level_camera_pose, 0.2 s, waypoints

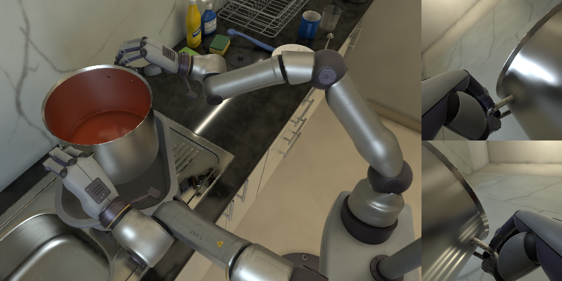R -234 558 635, -96 29 -4, -29 -95 -11, 0, tips 17 40 136, 23 55 136, 6 56 136, -12 56 134. L -306 558 351, -80 29 52, 19 95 -23, 0, tips 16 -42 136, 23 -56 136, 5 -57 136, -12 -56 134. Camera 905, 0 81 58, 100 0 0
R442639409404529496471405489000t500500500i500500500m500500500r500500500 L424640338420529552519595477000t500500500i500500500m500500500r500500500

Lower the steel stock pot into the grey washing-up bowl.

R439639405405530496471405489000t502528487i500494498m500494497r500501500 L422639334419529552519595477000t502470486i499511494m500504498r499499500
